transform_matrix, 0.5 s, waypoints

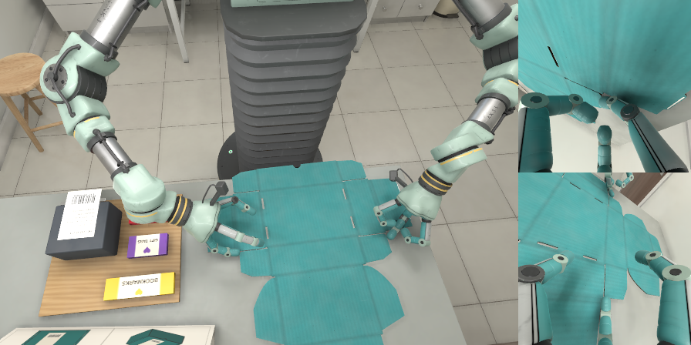R 531 -143 50, 23 81 -53, 97 -22 8, 100, tips 0 -58 147, 50 29 147, -49 31 147. L 555 209 12, 44 -37 -82, -51 65 -57, 10, tips 0 -1 146, 16 -9 109, -16 -10 108. Base. Camera 708 -138 697, -46 5 -89, 10 100 1
right matrix: 0.049 0.972 0.229 0.531 0.538 -0.219 0.814 -0.143 0.841 0.084 -0.534 0.050; gripper: 0.100; thumb: 0.000 -0.058 0.147; index: 0.050 0.029 0.147; middle: -0.049 0.031 0.147
left matrix: -0.738 -0.509 0.444 0.555 -0.668 0.648 -0.366 0.209 -0.101 -0.566 -0.818 0.012; gripper: 0.010; thumb: 0.000 -0.001 0.146; index: 0.016 -0.009 0.109; middle: -0.016 -0.010 0.108
base: 0.000 0.000 0.000

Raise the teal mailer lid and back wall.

right matrix: 0.053 0.974 0.222 0.508 0.533 -0.216 0.818 -0.133 0.844 0.075 -0.531 0.050; index: 0.050 0.028 0.147; middle: -0.052 0.027 0.147
left matrix: -0.739 -0.510 0.441 0.532 -0.667 0.647 -0.369 0.218 -0.097 -0.567 -0.818 0.011; thumb: 0.000 0.002 0.147; index: 0.016 -0.010 0.109
